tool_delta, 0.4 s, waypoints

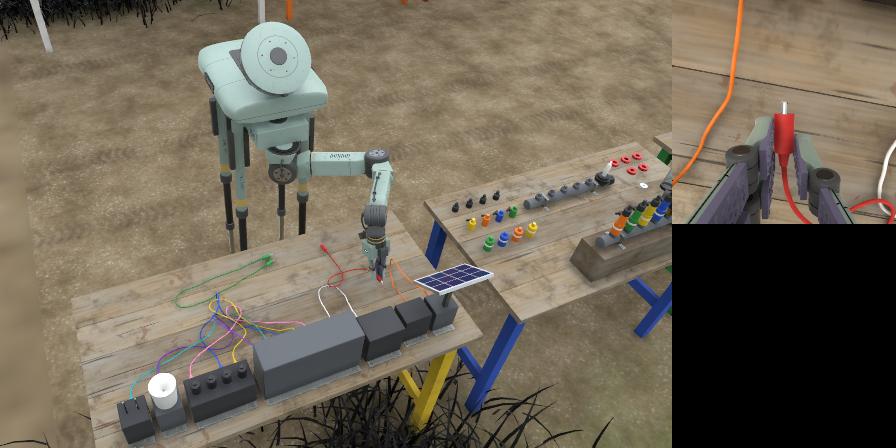R 249 1487 1253, 13 98 -18, -82 0 -57, 13. Base. Camera 2399, 5 71 71, 100 -7 0

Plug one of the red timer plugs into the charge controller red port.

R555503542496503519487 B500500500
